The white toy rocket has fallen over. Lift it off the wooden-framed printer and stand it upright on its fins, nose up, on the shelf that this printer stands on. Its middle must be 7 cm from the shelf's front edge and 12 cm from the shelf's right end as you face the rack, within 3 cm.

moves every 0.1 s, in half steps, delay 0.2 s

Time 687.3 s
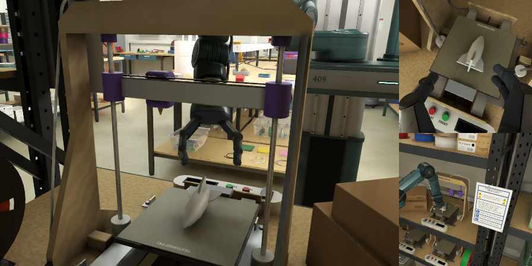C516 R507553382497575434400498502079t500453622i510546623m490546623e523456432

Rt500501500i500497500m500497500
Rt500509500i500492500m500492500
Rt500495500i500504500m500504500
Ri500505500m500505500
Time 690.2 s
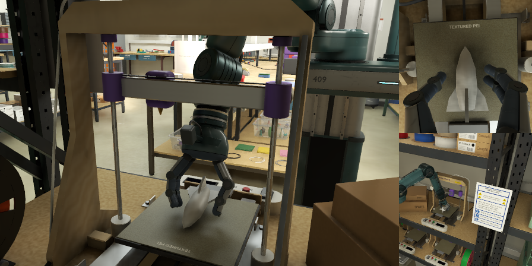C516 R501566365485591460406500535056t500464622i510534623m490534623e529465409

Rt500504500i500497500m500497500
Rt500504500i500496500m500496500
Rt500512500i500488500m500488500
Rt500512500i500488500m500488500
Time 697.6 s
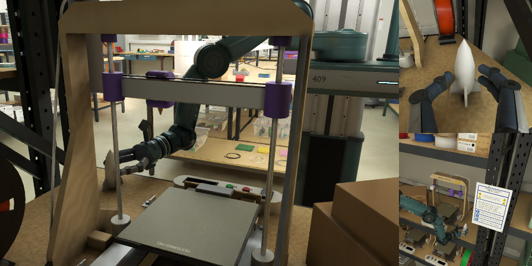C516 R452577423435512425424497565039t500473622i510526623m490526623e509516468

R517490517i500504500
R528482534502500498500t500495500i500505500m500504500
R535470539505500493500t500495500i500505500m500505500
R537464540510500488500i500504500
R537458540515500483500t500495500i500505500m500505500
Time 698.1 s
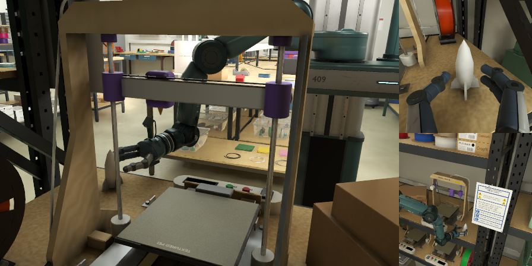C516 R455574428435514425424497566047t500469622i510530623m490530623e506508472

R538454538518498479500t500496500i500504500m500504500
R531460530518498481500t500496500i500505500m500504500
R523472520513500486500t500497500i500503500m500503500
R513486508507500493500
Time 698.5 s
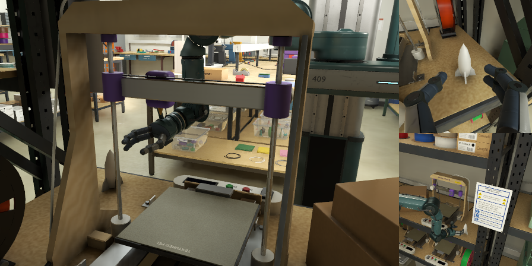C516 R463565437438531428424499565057t500464622i510535623m490535623e503488478

hold
hold
hold
R502498500
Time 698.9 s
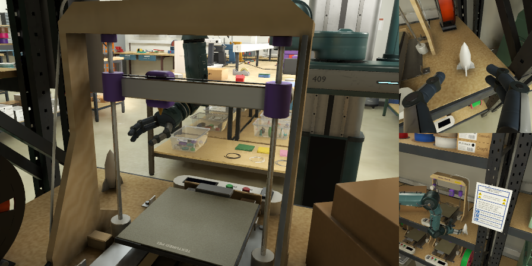C516 R465563439439538430424500565061t500462622i510537623m490537623e503484479

R502498498
R501498496
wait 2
R502500498
hold
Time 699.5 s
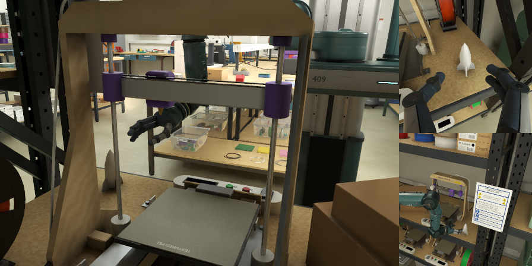C516 R465563439439538430424500565061t500462622i510537623m490537623e503484478

hold
hold
hold
hold
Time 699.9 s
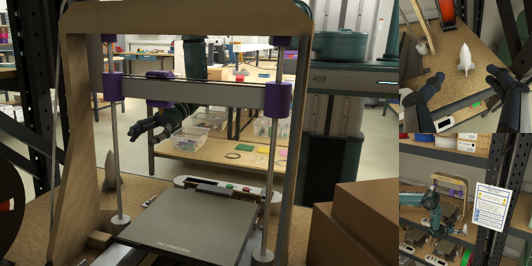C516 R465563439439538430424500565061t500462622i510537623m490537623e503484478

hold
hold
hold
hold
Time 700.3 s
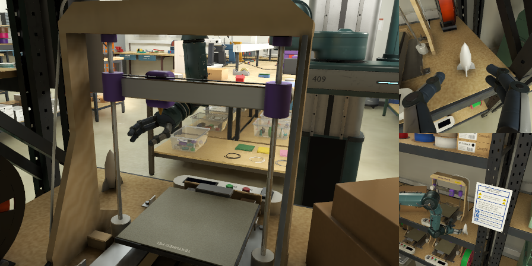C516 R465563439439538430424500565061t500462622i510537623m490537623e503484478

done
